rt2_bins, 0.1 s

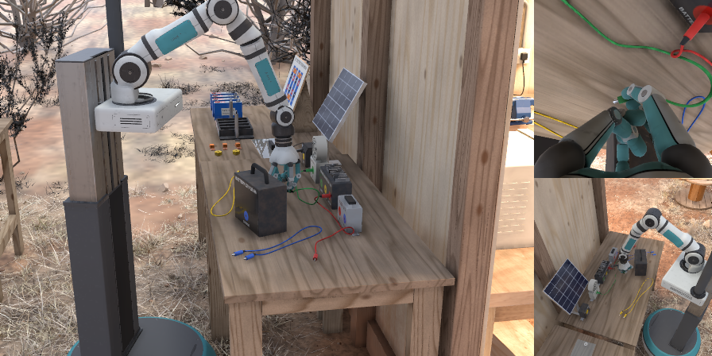R 555 92 70, 6 -8 -99, -5 -100 8, 32, tips 0 32 90, 12 -7 147, 6 12 147, -16 22 108, 18 6 106. Base. Camera 848 -2126 897, -15 93 -33, 99 16 -1

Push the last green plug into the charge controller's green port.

0 122 130 132 128 131 155 227 128 128 128 128 128 128 128 128 128 128 128 128 128 128 128 128 128 128
